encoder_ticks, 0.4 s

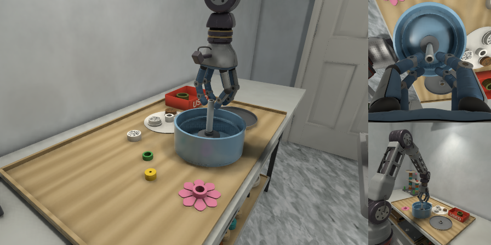R joints -15 20 116 0 45 24, 756 124 154, 0 0 -100, 99 -16 0, 24, tips 18 -20 146, 18 20 147, -18 19 147, -18 -19 147. Torso joints 361. Base. Camera 509 640 362, 50 -75 -44, -83 -56 1
1876,2276,3364,2049,2555,2323,24,18,-20,146,18,20,147,-18,19,147,-18,-19,147,361,0,0,2048

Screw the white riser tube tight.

1875,2293,3334,2047,2566,1730,23,18,-19,146,18,21,147,-18,19,147,-18,-19,147,361,0,0,2048
